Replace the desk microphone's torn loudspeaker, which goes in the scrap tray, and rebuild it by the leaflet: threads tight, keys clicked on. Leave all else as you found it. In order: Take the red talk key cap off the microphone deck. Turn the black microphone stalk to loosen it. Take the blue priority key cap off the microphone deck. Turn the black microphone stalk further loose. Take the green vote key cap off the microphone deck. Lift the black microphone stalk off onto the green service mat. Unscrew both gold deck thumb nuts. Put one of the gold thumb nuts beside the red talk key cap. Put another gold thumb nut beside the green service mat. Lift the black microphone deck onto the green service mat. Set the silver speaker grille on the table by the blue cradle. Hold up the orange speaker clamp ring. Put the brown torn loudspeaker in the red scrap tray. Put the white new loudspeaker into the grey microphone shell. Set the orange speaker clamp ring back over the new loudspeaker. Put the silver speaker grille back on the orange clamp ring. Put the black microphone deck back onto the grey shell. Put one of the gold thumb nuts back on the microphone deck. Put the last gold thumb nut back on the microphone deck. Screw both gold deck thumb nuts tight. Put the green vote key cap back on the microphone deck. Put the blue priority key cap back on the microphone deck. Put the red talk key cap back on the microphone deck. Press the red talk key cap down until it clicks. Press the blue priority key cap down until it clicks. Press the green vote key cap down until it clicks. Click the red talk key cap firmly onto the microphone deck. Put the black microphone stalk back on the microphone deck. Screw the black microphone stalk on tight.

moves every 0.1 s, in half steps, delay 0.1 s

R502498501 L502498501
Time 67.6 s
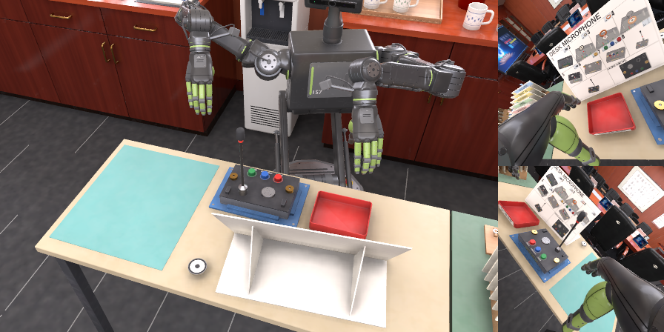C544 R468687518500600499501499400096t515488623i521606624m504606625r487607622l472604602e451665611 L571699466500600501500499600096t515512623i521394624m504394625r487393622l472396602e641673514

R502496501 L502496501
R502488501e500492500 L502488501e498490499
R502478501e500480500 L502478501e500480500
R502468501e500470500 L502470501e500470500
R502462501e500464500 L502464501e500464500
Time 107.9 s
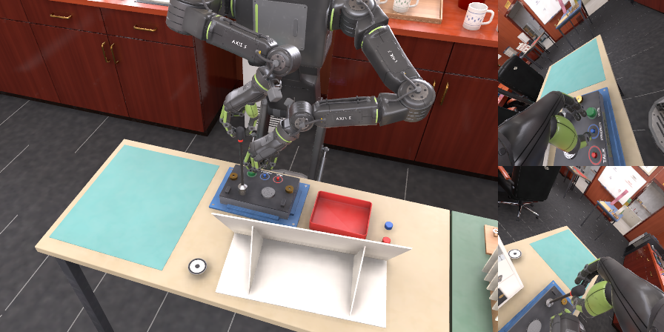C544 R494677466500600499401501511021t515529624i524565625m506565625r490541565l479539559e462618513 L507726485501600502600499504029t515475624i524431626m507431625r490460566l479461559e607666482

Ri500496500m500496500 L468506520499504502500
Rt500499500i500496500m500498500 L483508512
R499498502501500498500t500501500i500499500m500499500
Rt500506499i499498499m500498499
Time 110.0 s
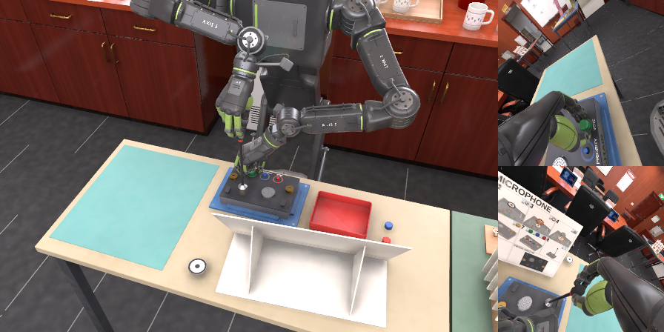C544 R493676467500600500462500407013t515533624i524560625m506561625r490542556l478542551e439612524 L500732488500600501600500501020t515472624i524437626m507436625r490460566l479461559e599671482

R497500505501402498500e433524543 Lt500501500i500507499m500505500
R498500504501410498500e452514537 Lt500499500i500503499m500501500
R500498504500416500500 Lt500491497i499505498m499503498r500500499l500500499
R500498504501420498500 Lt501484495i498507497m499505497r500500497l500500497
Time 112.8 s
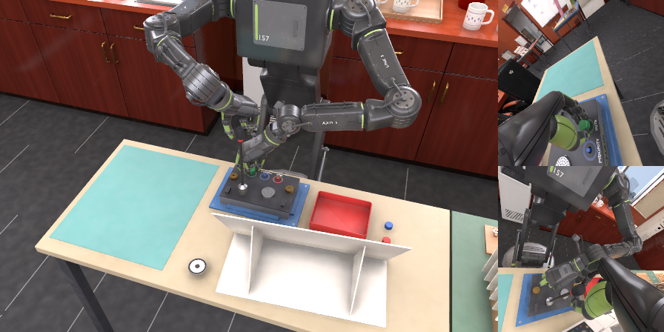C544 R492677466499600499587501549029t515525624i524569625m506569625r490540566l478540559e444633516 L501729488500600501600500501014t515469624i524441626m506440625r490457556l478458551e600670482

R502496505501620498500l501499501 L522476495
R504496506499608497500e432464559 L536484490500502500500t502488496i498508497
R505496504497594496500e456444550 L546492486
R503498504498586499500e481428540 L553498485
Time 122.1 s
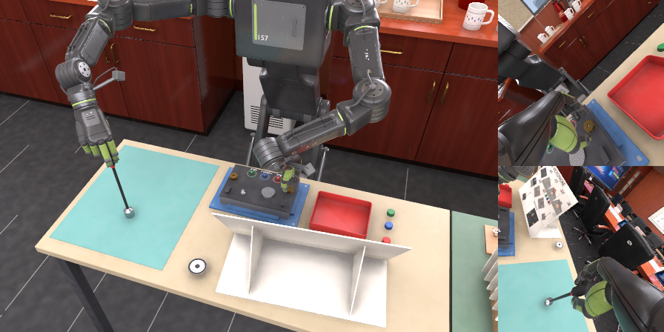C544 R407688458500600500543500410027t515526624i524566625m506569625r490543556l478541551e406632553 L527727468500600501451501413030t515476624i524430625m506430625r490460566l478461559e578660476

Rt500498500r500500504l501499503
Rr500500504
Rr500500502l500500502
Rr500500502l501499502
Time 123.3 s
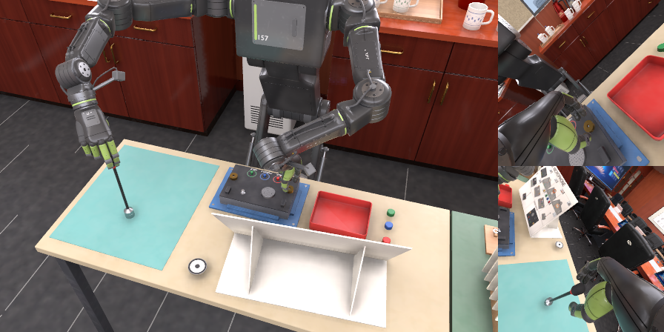C544 R407688458500600500543500410044t515517624i524576625m506576625r490540566l478539560e406632552 L528727468500600501451501413030t515476624i524430625m506430625r490460566l478461559e578660476

hold
hold
R504484502
R504470502
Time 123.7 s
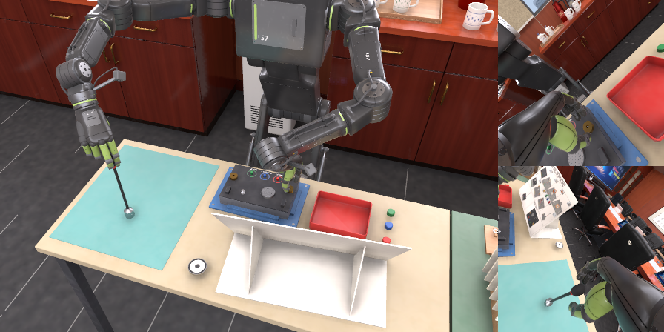C544 R408688458500600500543500410044t515517624i524576625m506576625r490540566l478539560e406632552 L528727468500600501451501413030t515476624i524430625m506430625r490460566l478461559e578660476

R505458503
R509454504500502500500t500505500i500495500m500495500
R524464509502510501500
R542480513502518501500t500505500i500495500e497472521
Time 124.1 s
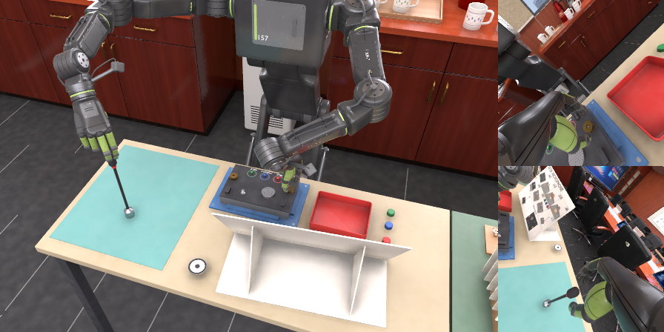C544 R408681458500600500543500410042t515518624i524575625m506575625r490540566l478539560e406629553 L528727468500600501451501413030t515476624i524430625m506430625r490460566l478461559e578660476

R567492523500526500500i500499500m500499500e495462529
R586496529500534500500t500506499i500497499m500497499r500500498l501500499
R596504532500538500500t500501500i500499500m500499500r500501500l501500500
R598512531500540500500t500505499i500496500m500497500r500500499l501500499
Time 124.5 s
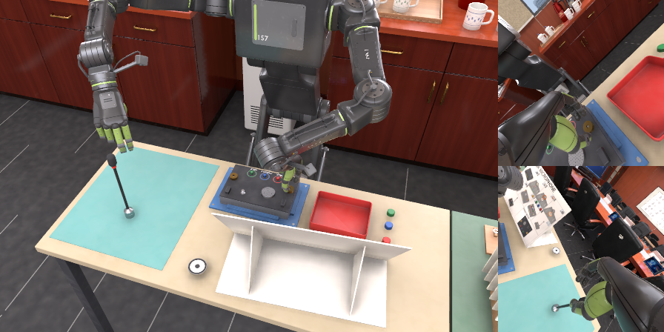C544 R421678462500600500525500403032t515524624i524571625m506571625r490540566l478539560e405620559 L528727468500600501451501413030t515476624i524430625m506430625r490460566l478461559e578660476

R600522532500540500500t500501500i500500501m500500501r500500501l500500501e513478486 L502500501
R598532531500542500500t500498500e507514470
R599542529500542500500i500502500e506542454
R607556531498546499500e523550429
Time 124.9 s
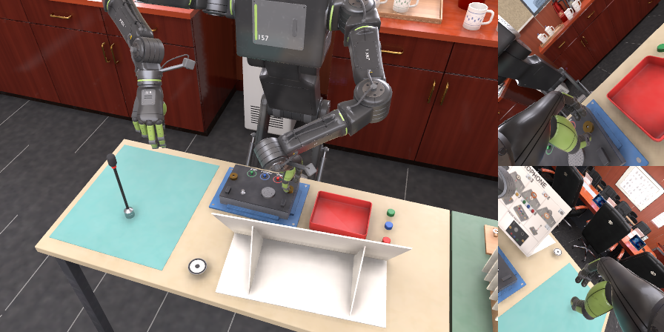C544 R443684468499600500495500400028t515526624i524569626m506570625r490540566l479539560e407616557 L528727468500600501451501413030t515476624i524430625m506430625r490460566l478461559e578660476

R620574537498552499500e546544402
R622584538498550499500e572544386
R613588533500546500500e587552386
R596590530501542498500e588562402
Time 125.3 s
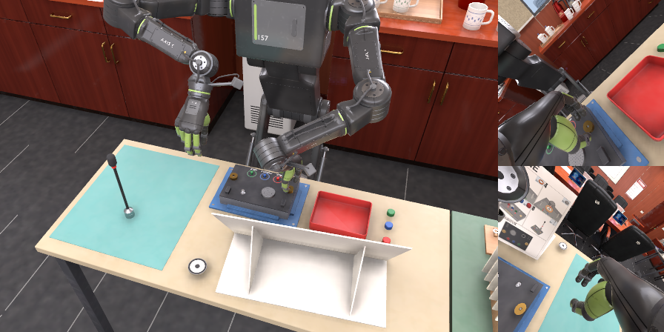C544 R464697475500600500465500406031t515524624i524570625m506570625r490540566l479539560e416626538 L528727468500600501451501413030t515476624i524430625m506430625r490460566l478461559e578661476

R577586525500534500500
R551580518500522500500
R530568512500512500500
R512548508500506500500
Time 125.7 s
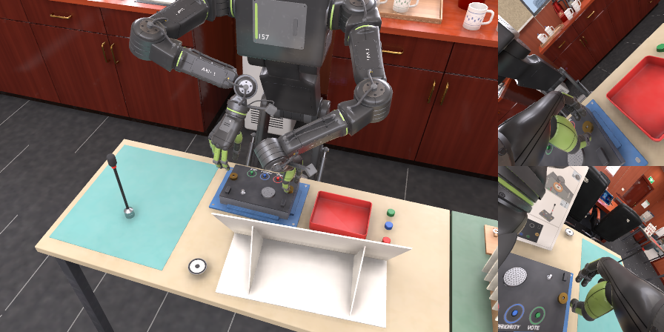C544 R485719481500600500439500421031t515523624i524570625m506570625r490540566l479539560e433641521 L528727468500600501451501413030t515476624i524430625m506430625r490460566l478461559e578660476

R503530504e509518495
R499514502e504502497
R499504502
hold
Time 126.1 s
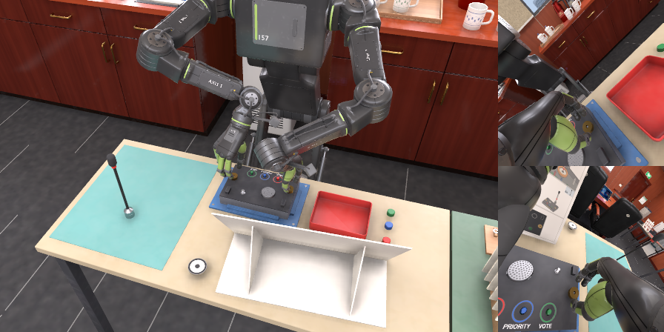C544 R487727481500600500437500422031t515523624i524570625m506570625r490540566l479539560e436646520 L528727468500600501451501413030t515476624i524430625m506430625r490460566l478461559e578661476

hold
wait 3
R497498501
hold
hold
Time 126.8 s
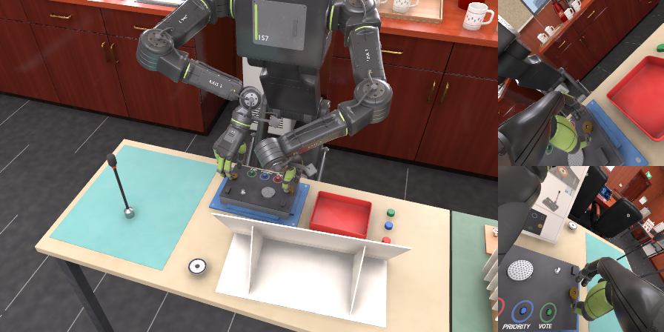C544 R486727481500600500437500422031t515523624i524570625m506570625r490540566l479539560e436646520 L528727468500600501451501413030t515476624i524430625m506430625r490460566l478461559e578661476

hold
R501498503e493516506
R501498503498500499500e483546516
R501498503e477564525
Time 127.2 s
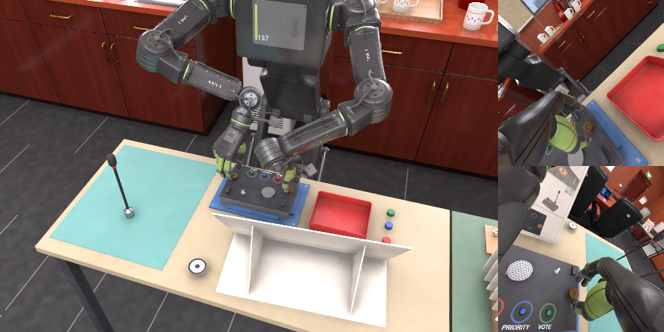C544 R486727481500600500437500422031t515523624i524570625m506570625r490540566l479539560e436647520 L528727468500600501451501413030t515476624i524430625m506430625r490460566l478461559e578661476

R499498502e482574529
Re487578532
R500498500e494576532
Re500574533
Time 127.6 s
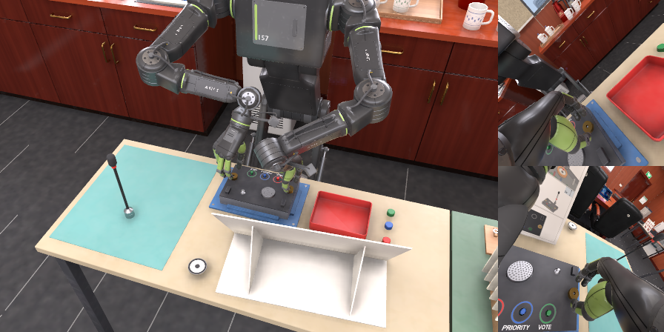C544 R486727481500600500437500422031t515523624i524570625m506570625r490540566l479539560e432662526 L528727468500600501451501413030t515476624i524430625m506430625r490460566l478461559e578661476

Re506570534
R501498503e510568536
R499496502498500499500e516568536
Re521566534
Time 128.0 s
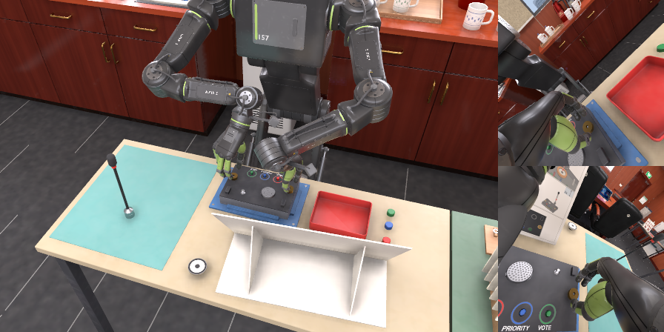C544 R486727481500600501437500422031t515523624i524570625m506570625r490540566l479539560e433678534 L528727468500600501451501413030t515476624i524430625m506430625r490460566l478461559e578660476

Re518544524
hold
hold
hold
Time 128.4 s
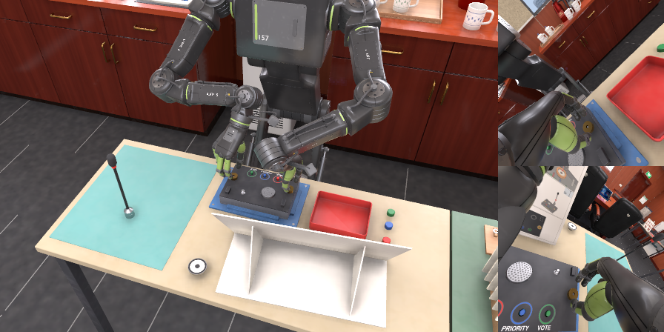C544 R486727481500600500437500422031t515523624i524570625m506570625r490540566l479539560e436687539 L528727468500600501451501413030t515476624i524430625m506430625r490460566l478461559e578660476

R499498502500514500500 L501498503500512500500
R500500504500526500500 L501498503500526500500e482484496
R500506504502532501500 L498504504500532500500
R500510504502534501500 L498510504500532500500e474492499
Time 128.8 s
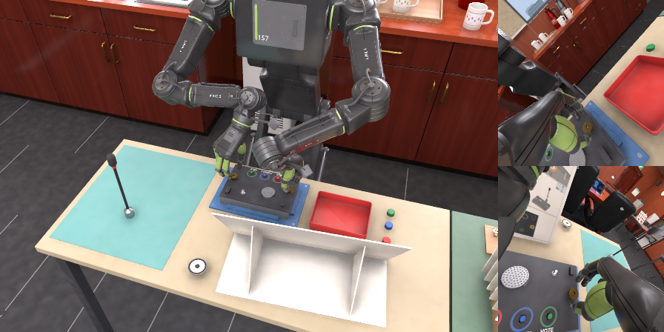C544 R486727482500600500428500431031t515523624i524570625m506570625r490540566l479539560e438689538 L528727468500600501441501420030t515476624i524430625m506430625r490460566l478461559e577659475

R498516504499522502500 L501514503500522500500e482498500
R499520502499508502500 L500514500
R501516503500502500500 L501512503498502499500
R501508503t500504500i500495500m500495500 L501508503t500495500i500504500m500505500
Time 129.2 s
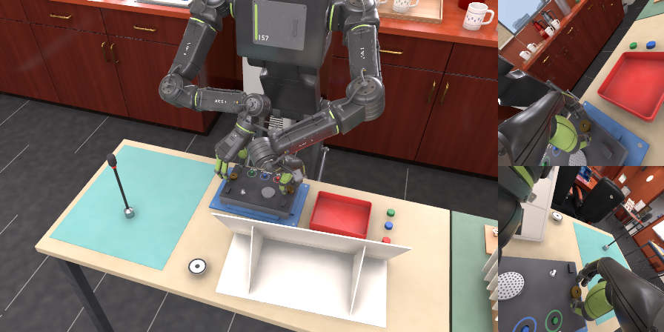C544 R486731482499600501419500441031t515523624i524570625m506570625r490540566l479539560e443691538 L528731468500600501431501428030t515476624i524430625m506430625r490460566l478461559e574658475

R499504502 L499504502500500500500
R499502502t500504501i500495500m500494500 L499502502t500495500m500505500
Rt500503501i500495500m500494500 Lt500496500i500504500m500505500
Rt500504500i500495500m500495500 Lt500499500i500504500m500505500
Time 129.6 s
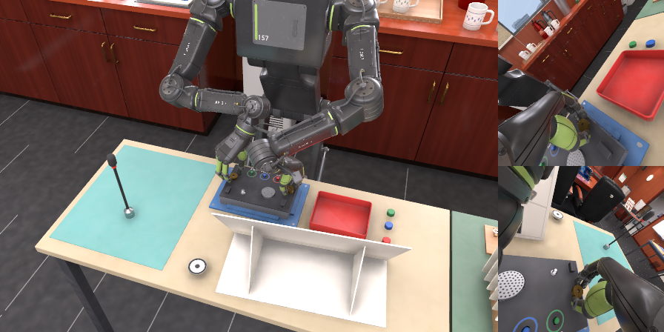C544 R486733482499600501419500441022t515527625i524565625m506564626r490540566l479539560e443692538 L528732468500600501430501428021t515471624i524434625m506435625r490460566l478461559e573659476

Rt500506500i500494500m500494500 Lt500501500m500501500
Rt500505499i500498499m500498499l500500499 Li500504500
Rt501513496i499494498m500494497r500500498l500500498 Li500504500
Rt502521493i498491496m500491495r500500497l501500497 Lt500498500i499500500m500502499
Rt502523492i498489496m500490495 L499498502t501490498i499502499m500506498r500500499l501500499
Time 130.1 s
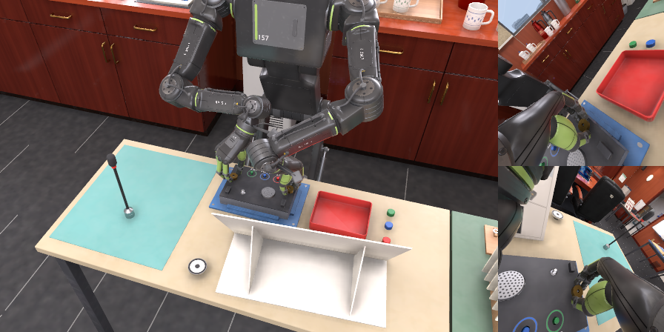C544 R486733482499600501419500441018t515529625i524562626m506561626r490540566l478539559e443692538 L528732468500600501430501428020t515472625i524438625m506436626r490460566l478461559e573659476

Ri498488496m500489495r500500497l501501497 Lt501485496i499505498m500508497r500500497l501500497
Rr500500497 Lt501485496i499507498m500508497
Rl501500498 Li499508498m500509497r500500497
Rr500500497l500500498 Lt501486496r500500497l501500498
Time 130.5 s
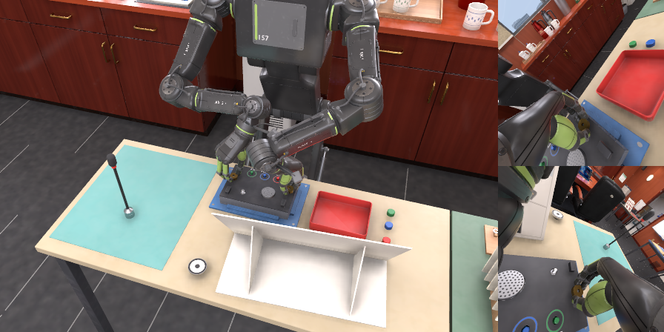C544 R486733482499600501419500441016t515530624i524562625m507560625r490540561l479540555e443692538 L528732468500600501430501428016t515469624i524438625m506438625r491460563l479461557e573659476

Ll501499498
R502498501500476500500t503522492r500501497l500500498 L499498502500476500500r500500497l500500498
R500498500500434500500e439472517 L499498502500434500500r499500497l500500498
R500498500500402500500r500501498l500501498 L499498502499402502500
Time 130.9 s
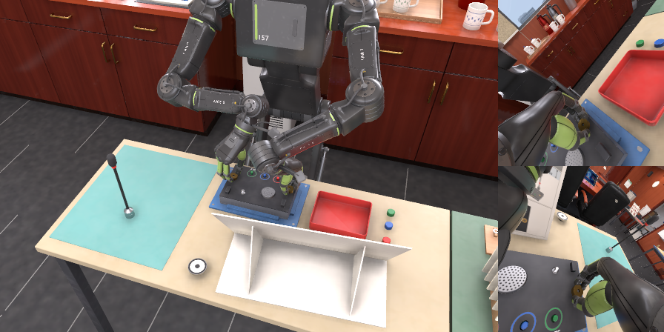C544 R486733482499600501428500431016t515530624i524562625m507560625r490540558l479540553e441691539 L528732468500600501441501419016t515469624i524439625m506438626r491460560l479460554e574660476

R502498501500388500500e404444539 L499498502499388502500r500499497l500499498e572512503
R502498501500382500500 L499498502500384500500
R501498503501382498500r500501499l500501499 L499498502500384500500
R501498503501392498500e443432517 L499498502499394502500r499499499l500499499e594504520
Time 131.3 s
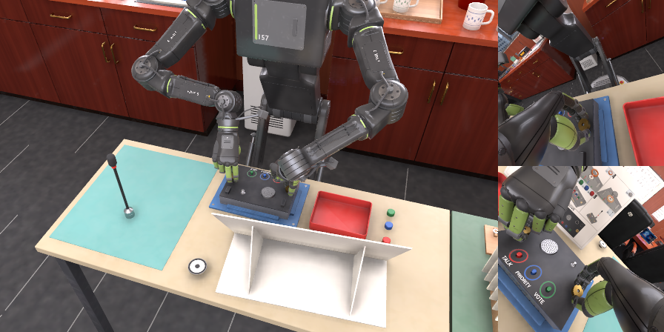C544 R485733482498600501504501400016t515530624i524562625m507560625r490541557l478541552e422680546 L528732468501600501522501402016t515469624i525439625m506439626r491459557l479460552e589663477

R501498503501410498500e464430496 L499498502499410502500
R500500504501422498500r499502499e480432482 L499498502499422502500r499499499
R500500504501428498500 L499498502499428502500r500498499l500499499
R500498504501432498500 L499498502500432500500m500507497
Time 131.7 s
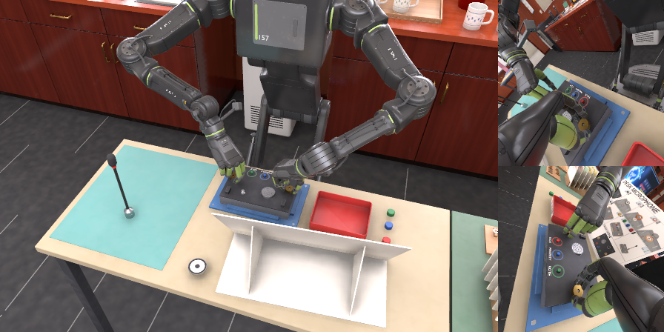C544 R485733481498600501566501425016t515530624i524562625m507560625r490543556l478542551e414665546 L528732468500600501578500437016t515470624i525439625m506439625r490458556l478459551e607663481

R498498504501436498500 L499498502500436500500
R499500502500436500500 L500498500500436500500e535486514
R498498504500436500500 L500500500500434500500
R500498504501434498500e525512474 L500500500500434500500
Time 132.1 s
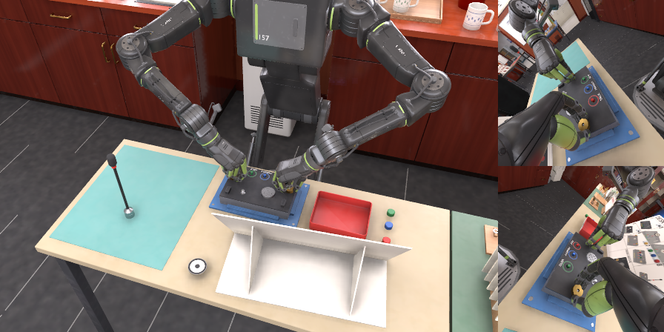C544 R485732481499600500593501464016t516530624i524562625m507560625r490543556l478542551e415659541 L528732468501600501598500481016t515470624i525439625m506439626r490457556l478458551e617661485

R498498504500432500500 L499500502500434500500t501484495e525512518
R498498504500430500500 L499500502500432500500t501482494i498508497m499509496e521546530
R498498504500424500500 L499500502498426499500t501480493i498509497e514574540
R498498504500418500500 L499500502498418499500t502479493m499510496e499590544
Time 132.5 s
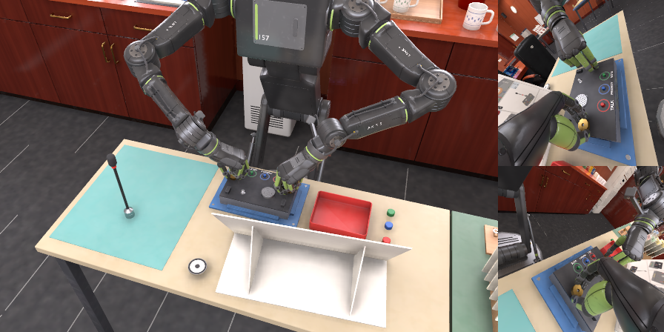C544 R486732481500600500599500515016t516531624i524562626m507560625r490543556l478542551e422662535 L528732468500600502595499531015t515469624i524439625m506439625r490457556l478458551e623664490

R499500502499412502500 L500500500498408499500e482588538
R499500502499398502500 L500500500499394497500
R496498503499386502500 L500498500499384497500
R496498503501382503500e596486448 L500500500498382499500e408570503
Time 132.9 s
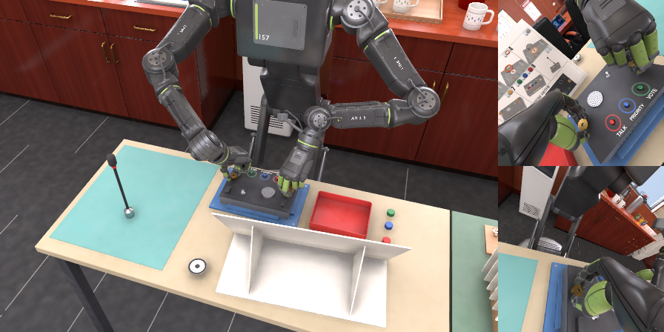C544 R486732481500600499572500569016t516531624i524562626m507560625r490543556l478542551e437662523 L528732468500600502559499581015t514469624i525440625m505439625r490457556l478458551e619682497

R497500501501392503500t501513497i499492498m499494498 L500498500498390499500t502487496i498505498m500506497
R497498501500414500500t500502500i500499500m500499500 L502498501499412497500t500498500i500501500m500501500e414540499
R497498501500442500500t500498500i500502500m500502500 L502498501500440496500t500501500i500498500m500498500
R497500501499474502500t500496500i500504500m501503500 L499498502502472496500t500503500i500496500m500496500
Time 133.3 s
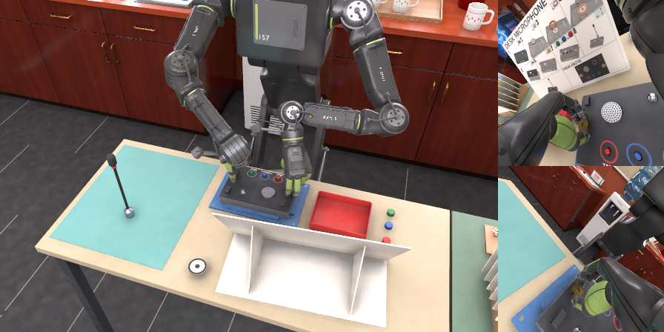C544 R486732481500600500497500600018t516530625i524563626m506561626r490543556l478542551e453660515 L528732468499600500480499598017t514471625i525439625m505439625r490457556l478458551e601694498

R497500501499494502500t500493499i500507499m500508499r500499501l500499501 L501500503501492498500t500506499i500491500m500491500r500501501l500501501
Ri499506499m500509499r500499502 Lt501506499i500492500r500501502
Rt499497500i499503500m500508499r500498506l501498505 Lt501504500m501495500r500502506l501502505
Rm500503500r500499504l501499503 Lt501500500i499499500r500501504l501501503
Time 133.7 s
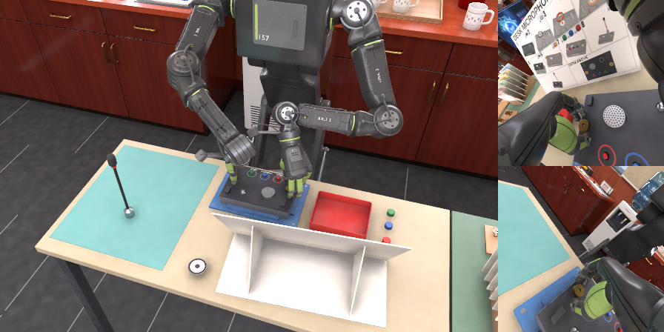C544 R486732481499600500490500600032t516523624i524570625m507570625r490542557l478541552e455660514 L528732468500600501473499596031t514477624i525431625m505431626r490458557l478459552e597696499

R500498504498516499500m500499500r500499506l501499505 L498498504500516500500l501501506
R501498503498558499500r500499505l501499504e473506510 L496498503500558500500r500502503
R501498503500594500500 L497498501500594500500r500502504l500501504
R498498504500610500500e426514536 L501498503500612500500l500500502
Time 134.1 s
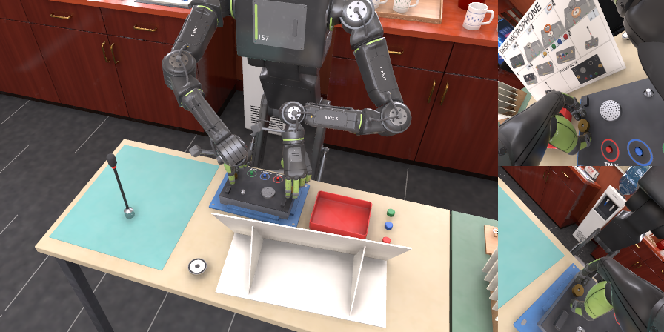C544 R486732481499600500510501600032t515523624i523570626m507571625r490541563l479539557e452660515 L528732468500600501492499600031t515476624i524430625m506430625r490459562l479460557e602693498

R498498504499614497500r500500501l500500501 L500498504502614501500r500500502l500500501
R498498504499610497500e410510555 L500498504502610501500r500499501
R496498503499604497500 L498498504502604501500r500499501e546420478
R498496504499590497500 L498498504501590503500r500499501e521414466
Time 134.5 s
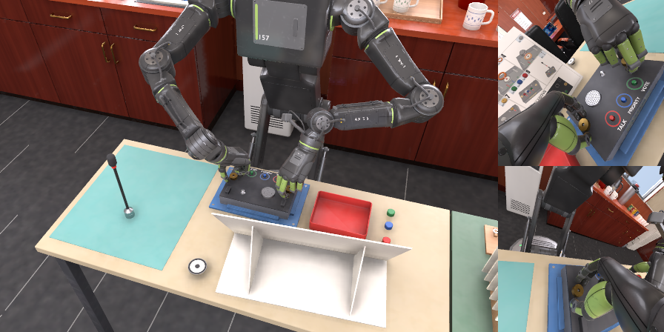C544 R486733481499600500585501552032t515523624i523570626m507570625r490540566l479539559e434663525 L528732468501600501575498566031t515476624i523431625m506430625r490460565l478461559e620679496

R499496502499576497500 L499498502501576503500e503418461
R501498503500570500500 L502498501502570501500e487420458
R500498504500568500500 L503498499502568501500
R501498503498566499500e467476527 L503498499500564500500i501499500
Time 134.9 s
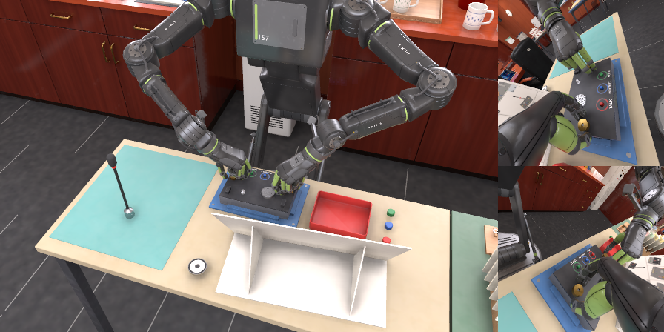C544 R485732481499600501600501497032t515523624i523570626m507570625r490540566l479539559e421662535 L528732468501600501599499514031t515476624i523431625m506430625r490460566l478461559e622661488

R499498502498564499500 L501498503500564500500
R499498502498562499500 L498496504502564501500
R500498504500560500500e488462503 L498496504501560503500
R500498504500556500500 L499498502499556502500i499501500
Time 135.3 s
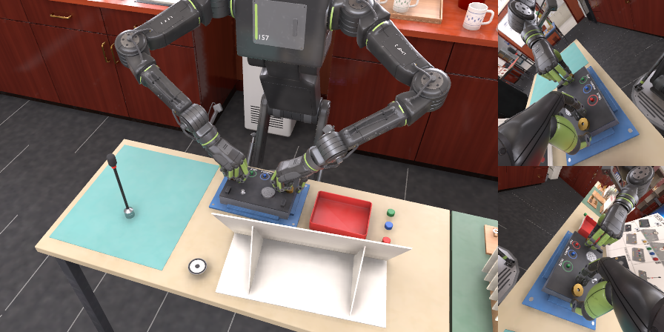C544 R485733481499600500587501451032t515523624i523570626m507570625r490540566l479539559e415656540 L528732468500600501595500467031t515476624i524430625m506430625r490460566l478461559e616660485

R503498504501554498500 L499498502500554500500e456506481
R503498504501554498500 L499498502500554500500
R499498502500562500500 L499498502500562500500
R499498502499578502500 L499498502500576500500
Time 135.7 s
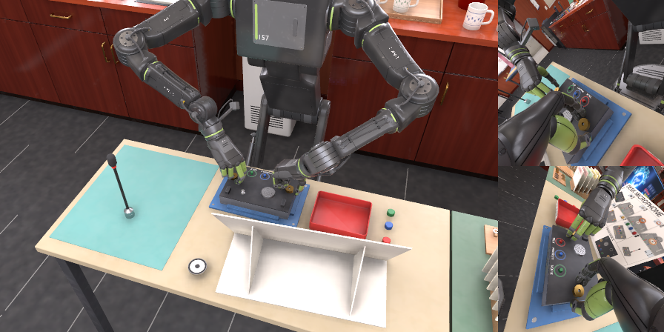C544 R486732481499600501560501420032t515523624i523570626m507570625r490540566l479539559e414656542 L528732468500600501573501432031t515476624i523431625m506430625r490460566l478461559e608661481

R500498500497590501500 L499496502498588499500e414498475
R501498498497602501500 L499498502498600499500
R500498500499612502500e563564466 L500498500499610497500
R502498501500618500500 L500498500499616497500
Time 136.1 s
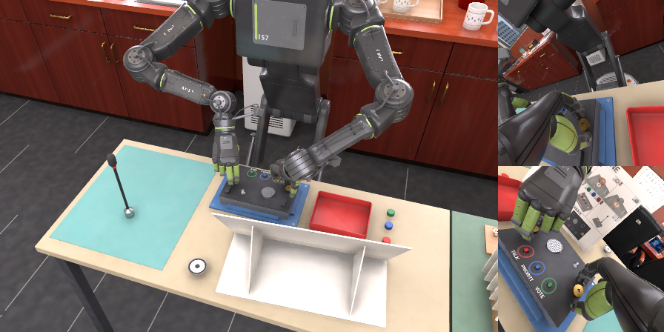C544 R485733482500600501494501400032t515523624i523570626m507570625r490540566l479539559e418670543 L528732468499600501512501401031t515476624i523431625m506430625r490460566l478461559e592662477

R502498501499616502500t500505500i500494500m500496501e591556452 L500498500498616499500t500496500i500504500m500505500e414484495
R503498504501596503500 L501498503498596499500
R503498504501570503500t500505500i500494500m500496500 L501496503499570497500i500504500m500505500
R503498504501538503500t500499500i500494500m500494500 L502498501499538497500t500497500i500504500m500505500
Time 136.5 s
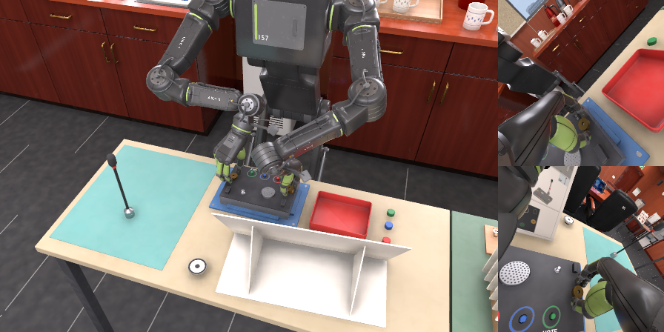C544 R486732482500600500426500433024t515527624i523565626m507567626r490540566l479539559e435682535 L528732468500600501439501421024t515473624i523434625m506434625r490460566l478461559e575659476

R501498503502514501500t500499500i500494500m500494500 Lt500497500i500504500m500505500
Ri500494500 L499498502500502500500t500497500i500504500m500501500
Ri500499499m500494500 Lt500497500i501500500m500499499
Rt501508498i499495498m499496498 Lt500495499i500503499m500505498r500500499
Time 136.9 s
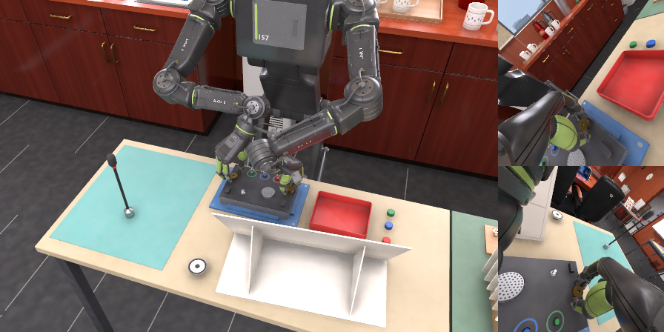C544 R486732482500600501419500442020t515526625i524560626m507562626r490540566l479539559e440684534 L528732468500600501430501428019t515471624i524437626m506436626r490460566l478461559e573659476

Rt501516496i499491497m499493497r500500497l501501498 Lt501489497i499507498m500509497r500500497l501500497
R503500504500494500500t502521494i498488496m499491495 L501498503498494499500t501489497m500510497
R501500503500458500500t501515496i498490497m500493496r500500497l501501497e465480508 L502498501497460501500t500488497i498508498r500500497
R501498503500418500500t501513497i498491497r500500497l501500497 L500498500499418502500t500491497i499506498m500508497r500500497l501500498e538510500
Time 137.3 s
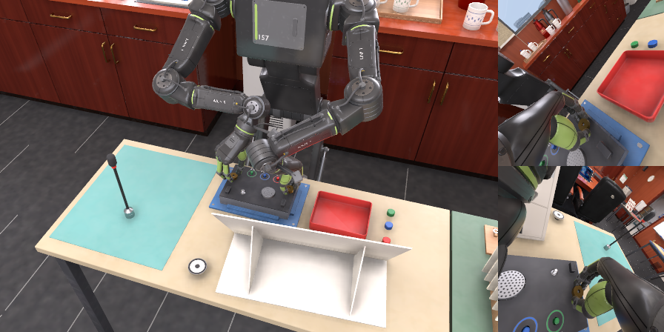C544 R486732482500600501422500437017t515529624i524560626m506561625r490540563l479539557e440684534 L528732468501600501434501424017t516469624i524438625m506437625r490460563l479461557e573659476

R501498503500394500500m500494497 L500498500500394500500l500500498
R501500503500384500500t501512497r500500497l500500498e413440543 L500498500500386500500t501490497r500500497l500500498e577512506
R500500504500382500500i499492497m499494498r500501497l500500498 L502498501499382502500t501489497r500500497l500500498
R500500504500384500500t500511497m499495498l500500498 L502498501499384502500l500499498e602506517
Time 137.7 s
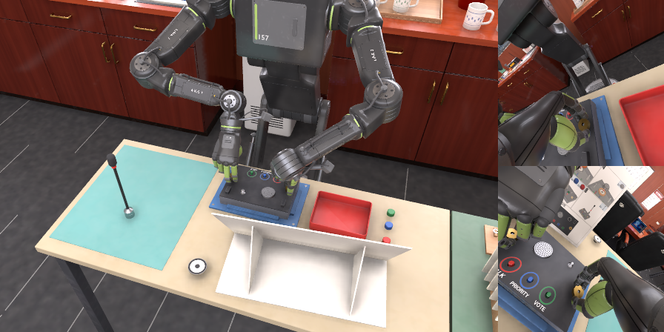C544 R486732481499600501491501400017t515528624i524560626m507561625r490540560l479540554e423674540 L528732468501600501508500400017t515469624i524438625m507437625r490460560l479460554e585661476

R500500504501400498500r500501497l500501498 L502498501499400502500t502489497r500499498l500499498
R497498505501418498500l500501498e478432494 L502498501499418502500
R497500505501428498500i498493498r500501498e493422477 L502498501500428500500
R496500503501436498500t502509498l500501499 L502498501500434500500t501490498r499499499l500499499
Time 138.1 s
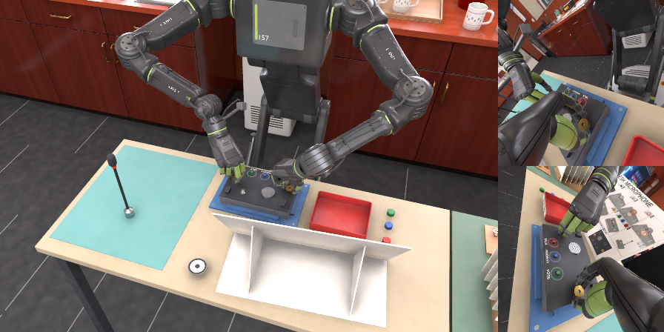C544 R486732481499600501558501419017t514529624i524560625m506562625r490541557l478540552e414660543 L528732468500600501571500429017t515469624i524438625m507437625r491459558l479459552e604662480

R496500503500444500500r500501499 L502498501499444502500
R496500503500450500500r500501499 L501498503499448502500e535482510
R496500500500452500500e507516494 L501500503500450500500m499507498r500499499
R497498501500450500500e504548506 L502500501498450499500
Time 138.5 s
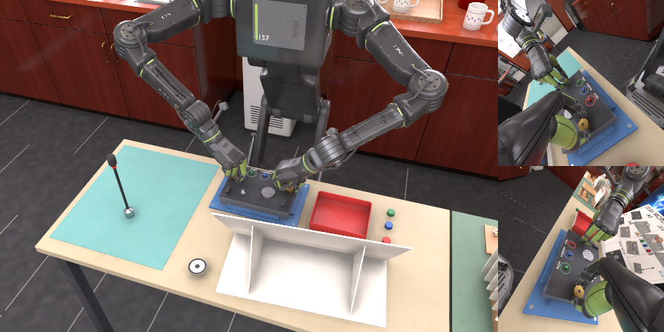C544 R486732481499600500586501449017t515529624i524561626m506561625r490543556l478541551e416648538 L528732468500600501594500465017t515470624i524438625m507437625r490459557l478458552e614660484

R497498501500446500500e511562505 L502500501498448499500
R497498501500442500500t499509497i499491497e521566499 L501500503500442500500
R497498501500440500500 L503500504500440500500e521512517
R497498501500438500500 L502500505500438500500e523542526
